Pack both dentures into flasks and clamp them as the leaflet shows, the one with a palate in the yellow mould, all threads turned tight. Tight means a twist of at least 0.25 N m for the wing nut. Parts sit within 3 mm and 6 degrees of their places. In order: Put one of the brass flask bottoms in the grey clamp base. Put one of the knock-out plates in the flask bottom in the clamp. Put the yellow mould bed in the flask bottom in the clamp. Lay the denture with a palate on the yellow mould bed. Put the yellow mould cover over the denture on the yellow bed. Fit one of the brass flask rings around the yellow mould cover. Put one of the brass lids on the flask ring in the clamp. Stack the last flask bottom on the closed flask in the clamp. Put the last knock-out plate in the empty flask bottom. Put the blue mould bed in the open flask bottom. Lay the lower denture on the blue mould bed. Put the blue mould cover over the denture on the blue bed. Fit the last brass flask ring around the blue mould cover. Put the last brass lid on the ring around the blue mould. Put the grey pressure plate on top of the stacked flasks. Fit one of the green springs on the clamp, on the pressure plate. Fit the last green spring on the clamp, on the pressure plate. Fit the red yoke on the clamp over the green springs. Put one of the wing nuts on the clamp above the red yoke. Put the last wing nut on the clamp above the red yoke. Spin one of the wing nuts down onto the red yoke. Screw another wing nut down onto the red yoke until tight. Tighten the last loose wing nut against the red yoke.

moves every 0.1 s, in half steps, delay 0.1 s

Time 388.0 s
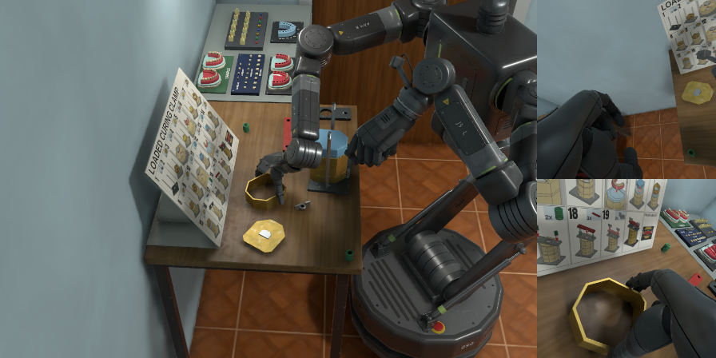C545 R496802543488599496451498587096t515487622i524606624m507606625r490540566l478539559e527724593 L551721480500600500593500537019t517477607i517429608m506457574r490460566l478461559e616716439

R497498508t500510502i500490501m500494500
Rt500515502i500484501m500489500
Rt500504502i500487501m500488500
Rt500509504i499496502m499498501
Rt501526506i499489503m499491501r500500498l501500498
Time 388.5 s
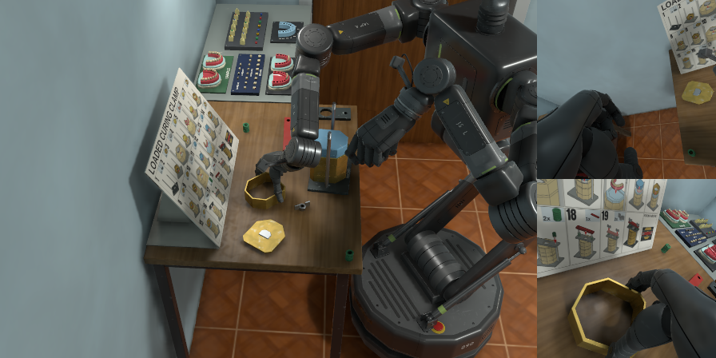C545 R496802544488599495452498587095t515488622i524597625m507599625r490540566l478539559e527724594 L551721480500600500593500537019t517477607i517429608m506457574r490460566l478461559e616716439

Rt501541503i499483502m499485500r500500497
Rt501543501i499477501m500480499l501501497
Rt501540500i498476501m500479499r500500497
Rt501538500r500500497l501500498
Ri498476501l500500498
Rr500500497l500500498
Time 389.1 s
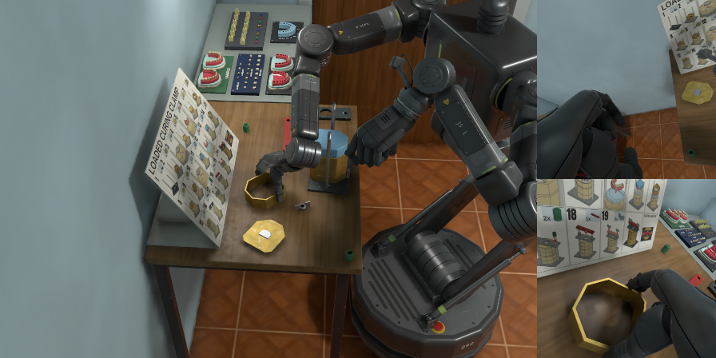C545 R496802544487599496451497587087t515497625i524598625m507600625r490540561l479540555e527724594 L551721480500600500593500537019t517477607i517429608m506457574r490460566l478461559e616716439

hold
Rr500501497l500501498
R500496503
R500492503
R501482504497498500500r500501498l500501498e497482506
R504468504497496500500
R510446507499484501500
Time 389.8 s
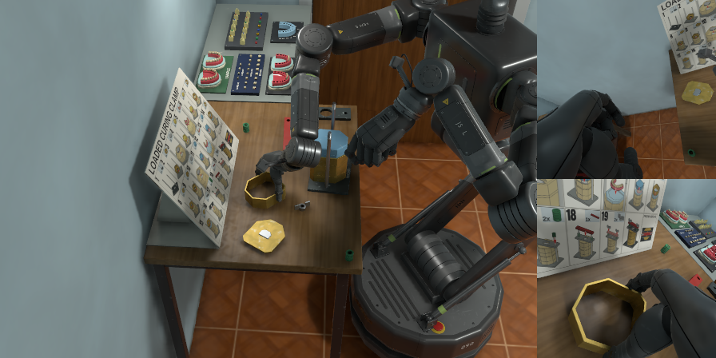C545 R496800544488599495451498587087t514496625i524598625m506600625r490541557l478541552e526721595 L550721480500600500593500537019t517477607i517429608m506457574r490460566l478461559e616716439

R520428512499466501500t502537501m500479499r499502499
R528408517499448501500
R536402523499434501500e490418582
R541398525499426501500e497416595
R542398526499424501500e507418602
